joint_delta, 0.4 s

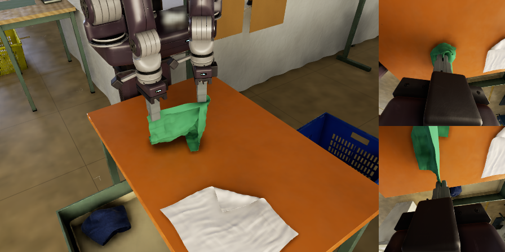R joints -2 20 28 123 0 10 -88, 337 -182 971, 0 0 -100, 100 -1 0, 2. L joints -36 35 9 119 1 17 97, 334 -12 970, -1 0 -100, 89 -46 -1, 2. Torso joints 802. Base. Camera 992 -461 1481, -67 41 -62, 54 84 -3

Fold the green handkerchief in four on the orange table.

R504660495336493505503501 L552643497353486505458501 B500500500
